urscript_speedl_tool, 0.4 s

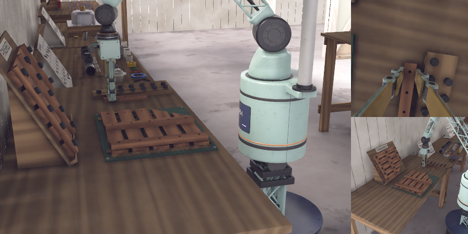R -283 579 1970, 0 100 0, -25 0 97, 35. Base. Camera 613, 0 33 94, 100 1 0

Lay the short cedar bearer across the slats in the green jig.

speedl(in_tool([0.004, -0.026, -0.110, 0.00, 0.00, 0.00]), a=5)
rq_move(255)
set_base([0.000, 0.000, 0.000])
